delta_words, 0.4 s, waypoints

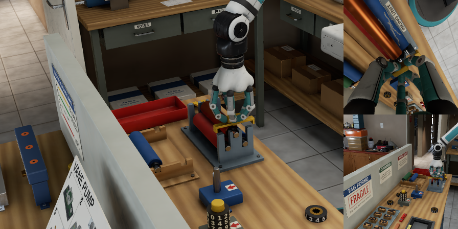R 110 705 1367, 0 100 0, 35 0 -94, 9, tips 0 -12 141, 23 -6 146, 6 11 142, -6 11 142, -25 -7 145. Base. Camera 844, -4 45 89, 100 8 0

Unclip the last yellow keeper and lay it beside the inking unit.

R up 12 tipaway 0 open 23t500529472i448516443m478466453r523465450l551515446 B499500500
